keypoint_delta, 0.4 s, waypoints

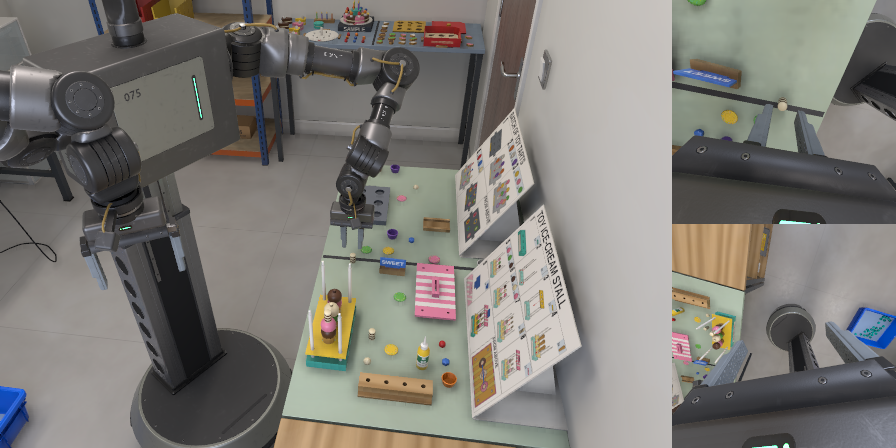R -321 583 622, 0 100 0, -94 0 -34, 110. L 27 944 1108, 0 100 0, -99 0 16, 32. Base. Camera 1019, -1 62 78, 100 2 0

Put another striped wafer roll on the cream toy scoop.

R500501499500499501500499499 L502515507500499500500499500 B500500500
